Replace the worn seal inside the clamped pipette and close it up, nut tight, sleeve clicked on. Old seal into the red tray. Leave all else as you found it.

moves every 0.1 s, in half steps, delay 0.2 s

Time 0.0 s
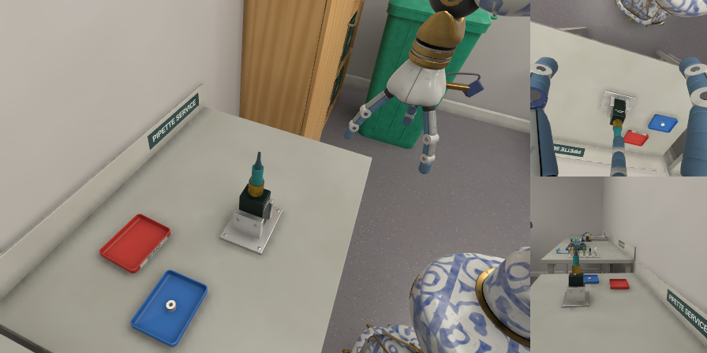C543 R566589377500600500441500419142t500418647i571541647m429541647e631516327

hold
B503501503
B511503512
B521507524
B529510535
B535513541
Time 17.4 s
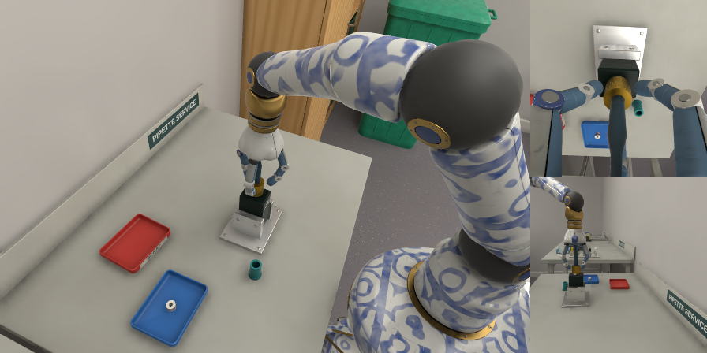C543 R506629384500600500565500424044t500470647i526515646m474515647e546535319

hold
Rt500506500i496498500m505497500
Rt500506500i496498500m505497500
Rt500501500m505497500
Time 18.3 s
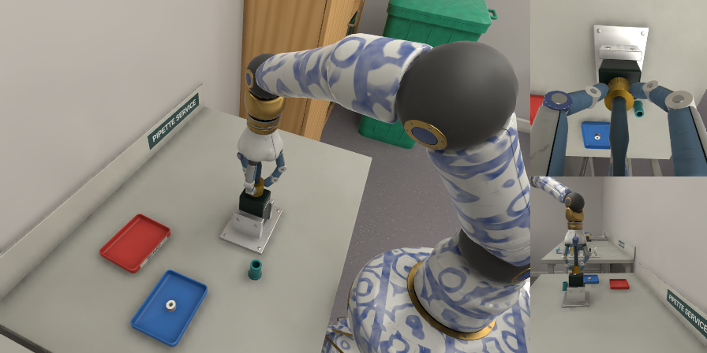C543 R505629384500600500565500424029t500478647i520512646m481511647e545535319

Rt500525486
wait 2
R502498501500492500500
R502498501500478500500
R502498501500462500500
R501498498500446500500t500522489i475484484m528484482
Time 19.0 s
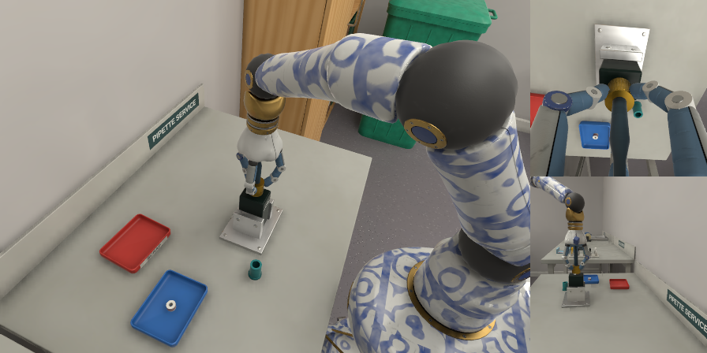C543 R505630384500600500569500428027t500479646i519512646m482511646e545535320

R501496498500428500500t500519491i481485488m525489486
R501496498500408500500t500521489i480481485m529490483
R501496498500394500500t500524487i480477483m534492480
R501496498500390500500t500525486i479475482m535492479
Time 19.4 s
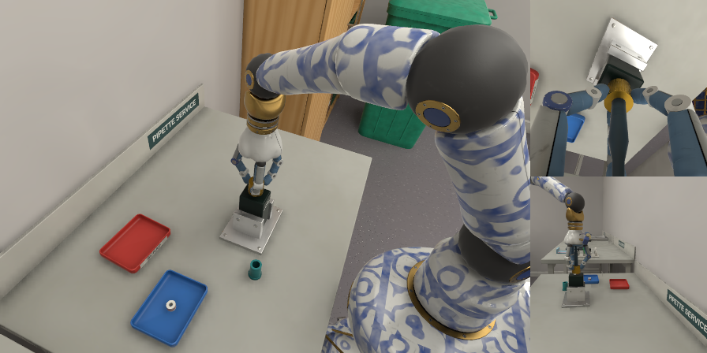C543 R505630384500600500594500466027t500479646i514516645m478505646e548533323

R502496501499390502500
R502496501501392503500i475477481
R501496503502392501500m532488480
R499496502500392500500
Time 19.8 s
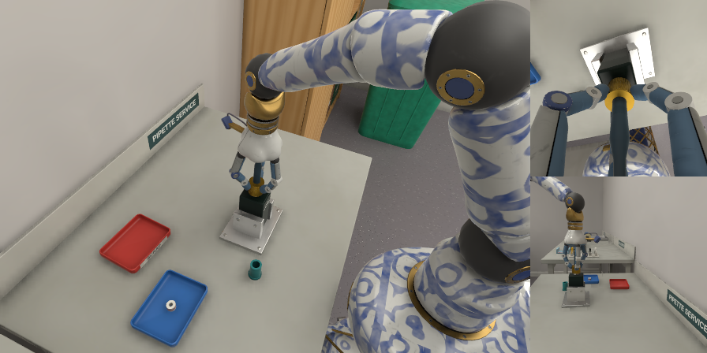C543 R506630384500600500589500546026t500479646i519513646m482509646e553529329

R499496502500392500500
R499496502499392502500
R497496501499392502500
R497496501500392500500
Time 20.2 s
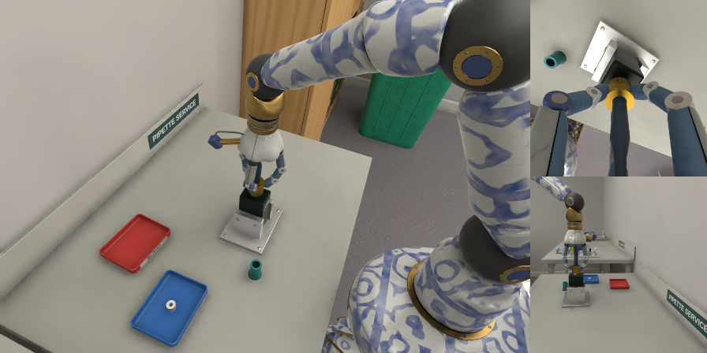C543 R506630384500600500527500596026t500479646i519512646m482509646e557527333

R497496501500392500500
R497496501500392500500
R498496499499392502500
R498496499499390502500
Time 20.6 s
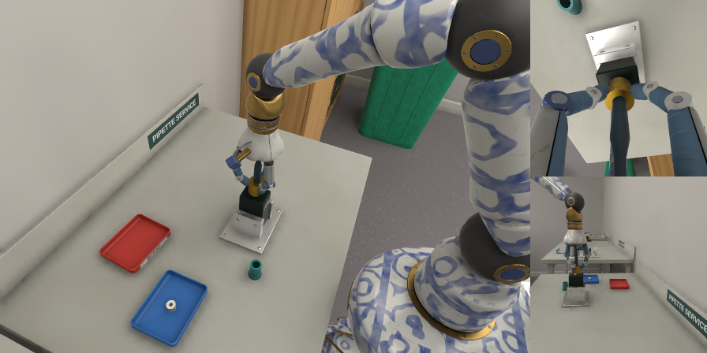C543 R506630384500600500448500585026t500479646i519512646m482509646e560526338

R498496499500390500500i473477480m531489481
R499496497502392501500
R499496497500392500500e508498508
R499496497500392500500
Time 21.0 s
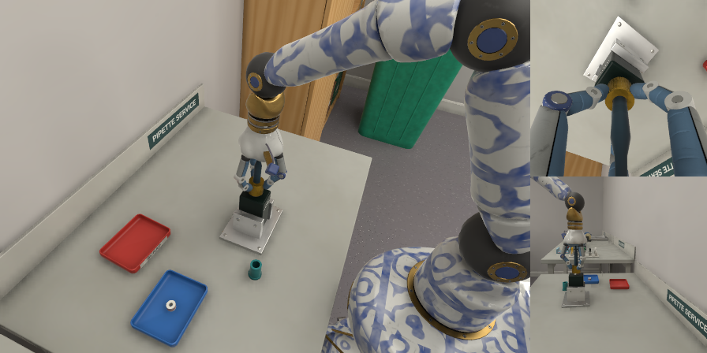C543 R506629384500600500404500529026t500479646i520512646m483510646e562525342

R500496496500392500500
R502496496500392500500
R502496496500392500500
R502496496500392500500
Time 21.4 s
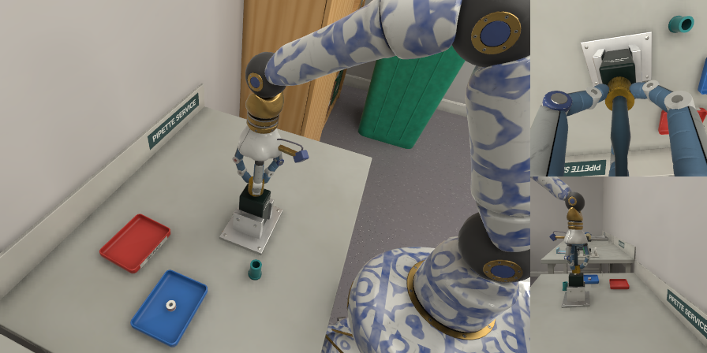C543 R505629384500600500419500441026t500480646i520511646m483511646e564525344

R503496497500392500500
R503496497502392501500
R505496498502392501500
R504496500500392500500
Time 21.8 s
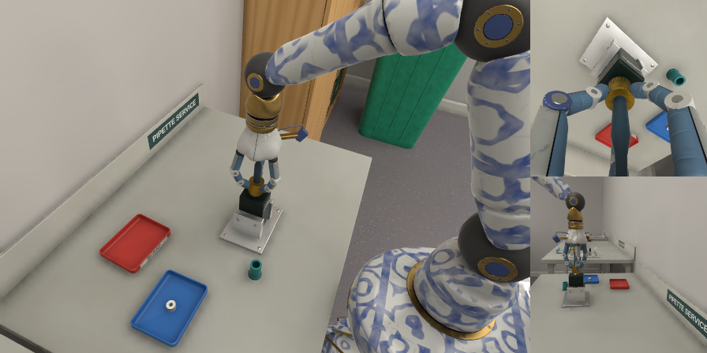C543 R505629384500600500478500402026t500479646i520511646m483511646e566525348

R504496500501392498500t500524487i472478479m530487481
R504496502500392500500
R505498502500406500500t500513494i485488491m516493492e518504528
R505500502501430498500t500501500i499500500m501500500e531510558
